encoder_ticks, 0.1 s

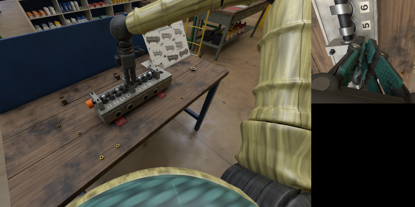R joints 133 36 52 113 -62 -70 -26, 661 -119 177, 1 0 -100, -100 5 -1, 6. Torso joints 583. Base. Camera 124 -31 571, 63 -26 -73, -38 -92 0
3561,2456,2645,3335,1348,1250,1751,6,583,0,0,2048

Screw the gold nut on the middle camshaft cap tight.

3594,2432,2600,3334,1378,1281,2032,0,583,0,0,2048
